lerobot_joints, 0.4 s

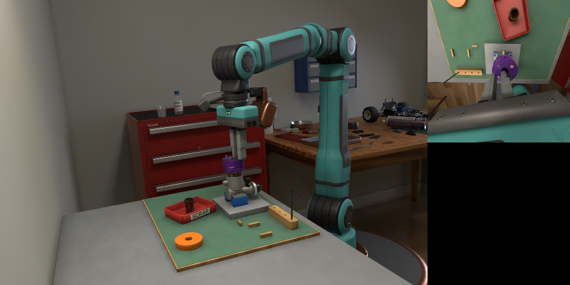R joints -30 -9 108 0 82 -167, 494 246 157, 0 0 -100, 29 -96 0, 11. Camera 803 1072 372, -28 -94 -20, -95 30 -8
{"j1.pos": -29.7, "j2.pos": -9.5, "j3.pos": 107.5, "j4.pos": -0.2, "j5.pos": 81.8, "j6.pos": -166.9, "grip.pos": 10}

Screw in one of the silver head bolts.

{"j1.pos": -29.5, "j2.pos": -9.5, "j3.pos": 107.6, "j4.pos": 0.2, "j5.pos": 81.7, "j6.pos": -114.2, "grip.pos": 0}
